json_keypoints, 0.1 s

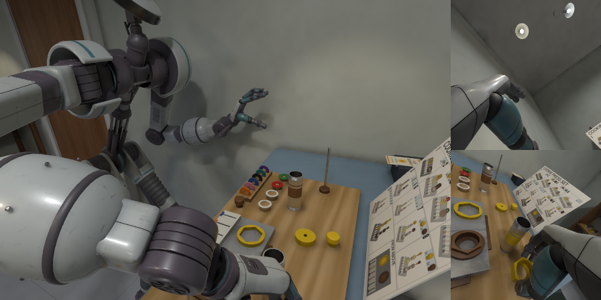R 759 -414 84, -1 0 -100, 66 75 0, 49, tips 22 22 153, 34 92 155, 9 92 155. L 477 313 249, 100 -1 -2, -2 9 -100, 119, tips 21 14 152, 30 -130 154, 6 -130 154. Base. Camera 876 -690 543, -47 79 -40, 87 49 -5
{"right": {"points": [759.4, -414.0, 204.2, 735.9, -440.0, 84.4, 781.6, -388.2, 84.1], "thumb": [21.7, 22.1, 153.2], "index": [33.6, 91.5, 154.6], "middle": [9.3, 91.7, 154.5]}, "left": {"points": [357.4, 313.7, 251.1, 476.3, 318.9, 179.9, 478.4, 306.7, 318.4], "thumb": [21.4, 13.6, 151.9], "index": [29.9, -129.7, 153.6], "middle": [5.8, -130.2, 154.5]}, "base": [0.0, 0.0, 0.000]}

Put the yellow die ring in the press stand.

{"right": {"points": [758.2, -410.1, 261.2, 740.3, -431.1, 141.3, 774.7, -389.3, 141.1], "thumb": [22.6, 37.0, 151.1], "index": [32.7, 84.0, 153.5], "middle": [9.1, 84.1, 152.7]}, "left": {"points": [357.1, 313.9, 250.9, 475.9, 319.1, 179.7, 478.1, 307.0, 318.2], "thumb": [21.4, 13.5, 151.9], "index": [29.9, -129.6, 153.6], "middle": [5.8, -130.1, 154.5]}}
